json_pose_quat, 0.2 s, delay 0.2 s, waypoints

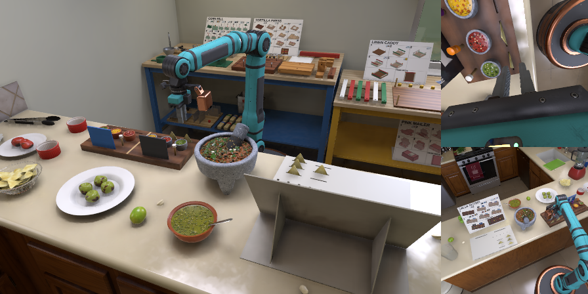R 558 31 129, 0 0 -100, -93 -36 0, 18. Base. Camera 1301 983 738, -60 -59 -54, -68 73 -5
{"arm": {"position": [0.558, 0.031, 0.129], "rotation": [0.000, 0.825, -0.565, 0.002], "gripper": 0.018}, "base": [0.000, 0.000, 0.000]}

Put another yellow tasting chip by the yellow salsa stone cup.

{"arm": {"position": [0.471, 0.172, 0.155], "rotation": [-0.001, 0.827, -0.562, 0.000]}}
